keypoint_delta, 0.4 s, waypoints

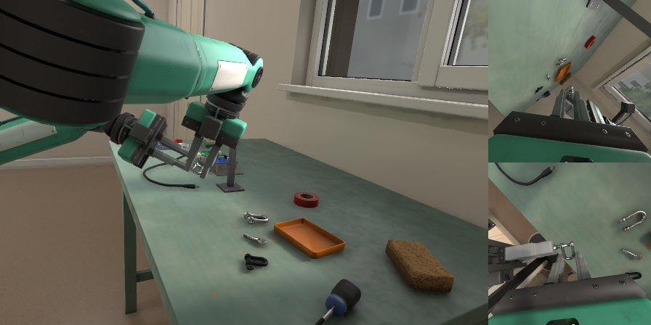R -79 184 608, -32 95 4, 94 32 -11, 23. L -109 178 640, 93 36 -12, 37 -79 49, 16. Camera 301, 2 26 96, 100 -8 0

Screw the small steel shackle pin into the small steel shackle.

R500500500521508496479493502 L499500500494519499509479499
